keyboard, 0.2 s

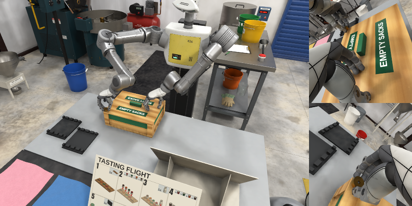R -279 788 989, 0 100 0, -95 0 31, 17, tips 16 34 134, 27 67 135, 9 67 135, -11 47 60. L 12 789 1016, -1 100 0, 99 1 11, 49, tips 13 -18 134, 25 -83 135, 7 -83 135, -11 -84 131. Base. Camera 918, 1 60 80, 100 -2 0

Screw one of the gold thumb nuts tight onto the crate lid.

R> e5 x15 thumb 0 -2 2 index 0 0 1 middle -1 1 1 L> x15
